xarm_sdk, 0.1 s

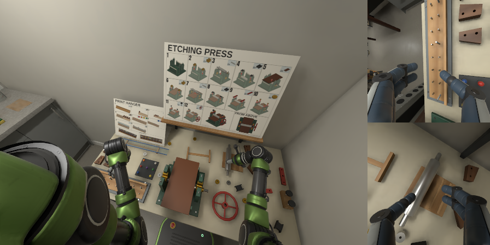R 564 -193 953, 45 7 -89, 53 -83 20, 52, tips 0 -35 146, 12 34 147, -12 34 146. L 279 448 1017, -47 28 -84, 85 -11 -51, 43, tips 0 31 145, 12 -30 146, -12 -30 146. Base. Camera 107 20 1776, 62 17 -77, 26 -97 0
right.set_servo_cartesian([563.6, -193.2, 952.6, 167.3, -24.4, 37.9])
right.set_gripper_position(348)
right.move_thumb(0.0, -35.1, 145.5)
right.move_index(11.5, 33.6, 146.6)
right.move_middle(-11.5, 33.8, 146.1)
left.set_servo_cartesian([279.4, 448.4, 1017.0, -148.7, -10.5, 76.0])
left.set_gripper_position(293)
left.move_thumb(0.0, 30.6, 144.8)
left.move_index(11.5, -29.9, 146.1)
left.move_middle(-11.5, -29.9, 146.3)
base.move(0.0, 0.0, 0.0)

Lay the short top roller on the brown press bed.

right.set_servo_cartesian([570.8, -181.2, 950.7, 180.3, -24.6, 13.9])
right.set_gripper_position(349)
right.move_thumb(0.0, -34.3, 145.9)
right.move_index(11.5, 33.9, 146.5)
right.move_middle(-11.5, 34.1, 146.1)
left.set_servo_cartesian([279.4, 448.6, 1016.9, -148.7, -10.5, 76.0])
left.move_thumb(0.0, 30.2, 144.8)
left.move_index(11.5, -29.9, 146.0)
left.move_middle(-11.5, -30.0, 146.2)
base.move(0.0, 0.1, 0.0)
